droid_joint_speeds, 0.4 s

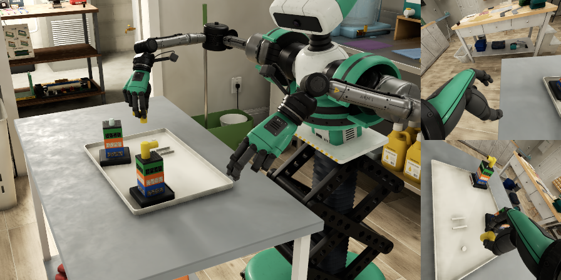R joints 115 70 -99 96 113 -60 -31, 551 -278 122, 0 1 -100, 61 79 1, 15, tips 15 28 124, 24 58 125, 6 58 125, -10 43 56, -22 42 51. L joints 56 93 -26 120 80 -66 67, 510 346 209, 19 -36 -91, -89 -45 -1, 71, tips 15 -3 124, 24 -90 125, 6 -90 125, -10 -41 66, -21 -39 60. Torso joints 181. Base. Camera 962 1161 685, -38 -83 -41, -91 42 -1

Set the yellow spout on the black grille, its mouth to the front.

[0.30, -0.20, -0.19, 0.00, -0.45, 0.10, 1.04, 1.00, 0.000, 0.000, 0.000, 0.000, 0.000, 0.000, 0.000, 0.000, 0.000, 0.000, 0.000, 0.000, 0.000, 0.000, 0.000, 0.01, 0.00, 0.01, 0.00, 0.01, -0.01, 0.00, 0.25, 0.000, 0.000, 0.000, 0.000, 0.000, 0.000, 0.000, 0.000, 0.000, 0.000, 0.000, 0.000, 0.000, 0.000, 0.000, -0.004, 0.000, 0.000, 0.000]
